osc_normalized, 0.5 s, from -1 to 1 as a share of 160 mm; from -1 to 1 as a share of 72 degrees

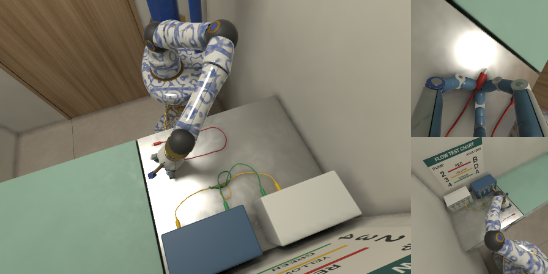R 531 33 2, -3 -39 -92, -93 -32 17, 9, tips 0 -15 131, 8 9 131, -8 6 130. Base. Camera 761 218 731, -43 -4 -90, -1 100 -4

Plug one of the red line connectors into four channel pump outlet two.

[0.005, 0.001, 0.028, 0.002, -0.005, -0.001, 1.00, 0.000, 0.036, -0.021, -0.039, -0.021, -0.033, 0.035, -0.019, -0.029, 0.000, 0.000, 0.000]
